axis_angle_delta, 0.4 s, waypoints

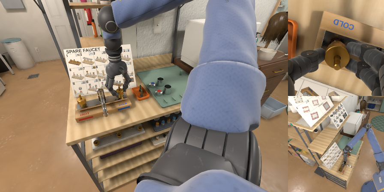R 547 -496 102, 0 -1 -100, 34 94 0, 31, tips 0 -28 176, 15 26 178, -15 25 178. Base. Head -56 37. Camera 102 -80 519, 44 -66 -61, -83 -56 0

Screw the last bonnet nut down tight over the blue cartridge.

position: -0.1 0.0 0.0; rotation: 0.01 0.00 -1.00 45.7; gripper: 1.6; thumb: 0.0 1.4 -0.4; index: 0.0 -1.1 -0.3; middle: 0.0 -0.9 -0.3
base: 0.0 0.0 0.0
